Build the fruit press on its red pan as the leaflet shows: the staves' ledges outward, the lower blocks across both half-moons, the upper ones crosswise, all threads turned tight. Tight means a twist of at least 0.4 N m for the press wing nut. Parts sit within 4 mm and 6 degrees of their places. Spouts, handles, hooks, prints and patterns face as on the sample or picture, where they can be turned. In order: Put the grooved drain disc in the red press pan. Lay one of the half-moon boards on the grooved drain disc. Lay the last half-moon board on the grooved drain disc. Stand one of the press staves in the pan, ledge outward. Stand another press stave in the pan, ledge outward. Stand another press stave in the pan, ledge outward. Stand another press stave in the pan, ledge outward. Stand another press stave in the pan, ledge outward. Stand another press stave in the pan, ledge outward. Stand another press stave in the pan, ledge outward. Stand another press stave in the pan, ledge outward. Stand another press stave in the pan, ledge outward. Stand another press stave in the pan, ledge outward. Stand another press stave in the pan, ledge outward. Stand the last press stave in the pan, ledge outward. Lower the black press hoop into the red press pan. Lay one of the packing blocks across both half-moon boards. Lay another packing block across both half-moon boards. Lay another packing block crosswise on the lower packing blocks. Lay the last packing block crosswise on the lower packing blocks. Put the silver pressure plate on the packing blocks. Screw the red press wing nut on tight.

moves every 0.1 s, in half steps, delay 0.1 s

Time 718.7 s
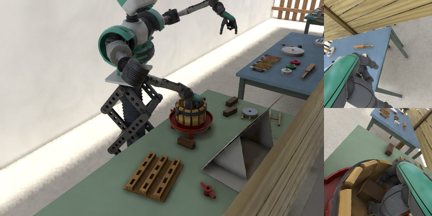C531 R538708589500599515570490570023t516521624i515572625m506545563r490543556l478542551e472617515 L607634706500600500400500498066t515508624i517397625m506457582r490459566l478461560e517618750

hold
hold
R502484500 L502512490500502500500t501495501i500505501
R502468500 L502526478498508498500t501489501i500510501
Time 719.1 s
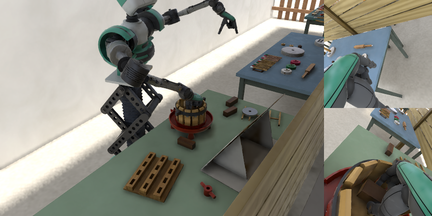C531 R538708589500599515570490570023t516520624i515572625m506545563r490543556l478542551e472617514 L607634706500600500400500498070t515512623i515397625m506457575r490459566l478461560e517618750

R502442502 L500546464498514498500t500488501i500511500
R502422502t499501500 L499560455498516498500t500487500i500507499
R500402502 L499574445496520497500t500487500i500508499
R501394496500502502500 L498584437495524495500t500487500i500511500
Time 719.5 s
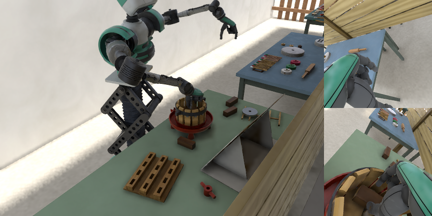C531 R538696589499599515570490570023t517520624i515572625m506545563r490543556l478542551e467612512 L607645698502600499400502508049t515497624i515410625m506457575r490459566l478461560e516620750

R499402471498516502500e451462488 L499588433495526495500t500492500m500500499l501500499
R495420442498530502500t499501499 L499588431495526495500t500499500i500501500l501500500e512532488
R493436420496538501500m500499503r500498502l500499502 L499588431496524497500t500501500i500501500e515538484
R493446408496540501500t500499500m500499507r500499504l500499503 L497586431496524497500t501488499i501513499m500500499r500500499l500500499
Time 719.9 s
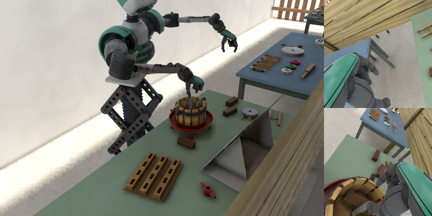C531 R538677581501599514580491559022t516521624i515572625m506545563r490543556l478542551e453607510 L607663684504600495404505526036t515488624i515418625m506457574r490459566l479461559e518626748

R494452402496540501500m500499509r500497505l501498506 L497586431494526497500t500499500i500502500m500500501r500500501l500499500
R494454400495540503500i500501500r500499506l500499504 L499588433494526497500t500493500i500506500m500500501r500501500
R494454402495542503500t499500500m500500502r500500504 L500588435494524497500t499504500i499494500r500500501l500500501
R494454402495542503500m500500502r500500504l500500502 L499588433494524497500
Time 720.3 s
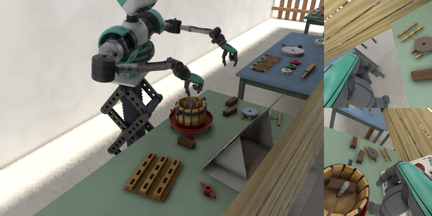C531 R537668561503599510594494534023t516520624i515573625m506543572r490540562l478540556e437610509 L606681670504600492410507543027t515483624i515425625m506457574r490460566l479460559e521638742

R494454402495540503500m500500502r500500502 L499588433494524497500
R494454400495540503500r500500502l501500502 L499588433494524497500i500499500
R494454400495540503500 L499586433494524497500
R496454400495540503500r500500501 L499584433494524497500
